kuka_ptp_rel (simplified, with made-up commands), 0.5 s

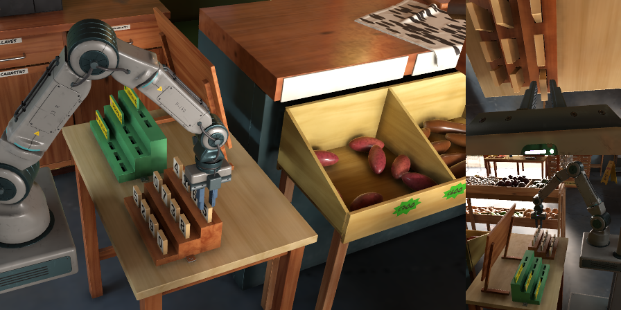R joints 24 28 14 112 -11 42 -95, 514 -102 138, -1 -1 -100, 100 4 -1, 22. Torso joints 581. Base. Camera 44 -1117 1103, 38 72 -58, 90 -42 7

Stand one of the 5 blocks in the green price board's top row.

PTP_REL {A1 -0.06, A2 0.25, A3 -0.06, A4 -0.05, A5 -0.08, A6 -0.19, A7 0.06}
GRIP(0.1)
